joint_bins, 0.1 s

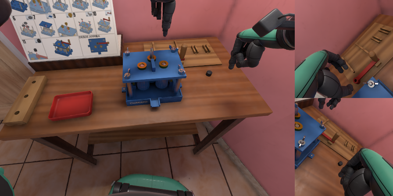R joints 129 75 -111 132 72 -63 51, 463 -202 1008, 5 2 -100, 98 21 5, 0, tips 21 44 80, 18 48 125, 6 43 75, -10 40 66, -22 39 59. L joints 116 19 -99 81 74 -70 64, 619 -1 1031, 0 0 -100, -100 4 0, 37, tips 15 -21 125, 24 -73 126, 6 -72 125, -10 -40 66, -22 -39 60. Torso joints 226. Base. Head 6 46. Camera 141 9 1266, 58 8 -81, 11 -99 -2

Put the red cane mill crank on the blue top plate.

127 131 126 126 125 124 132 0 128 128 128 128 128 128 128 128 128 128 128 128 128 128 128 120 109 127 98 128 127 129 85 128 128 128 128 128 128 128 128 128 128 127 128 128 128 128 128 128 128 128 128 128
